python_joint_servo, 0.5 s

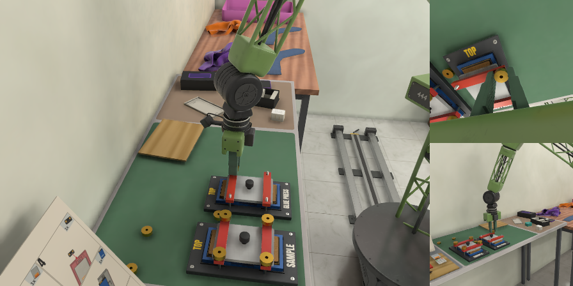R joints 1 48 108 0 24 -148, 833 -11 866, 0 0 -100, -54 -84 0, 24. Torso joints 708. Base. Camera 1140 674 1470, -29 -77 -57, -94 34 0
arm.servo_j([0.014, 0.845, 1.885, -0.003, 0.412, -2.578])
arm.gripper.move(0.024)
torso.move(0.708)
base.move(0.000, 0.000, 0.000)

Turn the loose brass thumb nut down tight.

arm.servo_j([0.014, 0.846, 1.885, 0.001, 0.413, -1.764])
arm.gripper.move(0.020)
